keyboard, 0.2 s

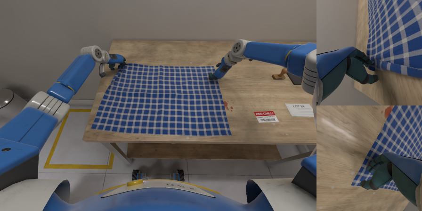R 331 580 600, 0 64 77, -42 69 -58, 40, tips 15 19 125, 21 74 125, 4 74 125. L -245 590 641, -22 90 37, -84 2 -55, 41, tips 15 -19 125, 21 -75 126, 4 -75 126. Base. Head 0 58. Camera 1498, 0 85 53, 100 0 0

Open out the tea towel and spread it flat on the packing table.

R> d1 w1 x1 L> a1 s1 x1 index 1 0 0
